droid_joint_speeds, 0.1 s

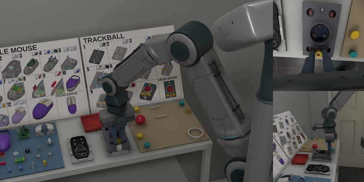R joints -23 26 -6 109 4 45 25, 511 145 880, 0 0 -100, -18 -98 0, 17. Torso joints 452. Camera -544 784 1857, 70 -47 -54, -57 -82 -2

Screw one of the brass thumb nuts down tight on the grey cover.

[-0.40, 0.03, -0.50, 0.02, 0.34, 0.02, 1.91, 1.00, 0.000]
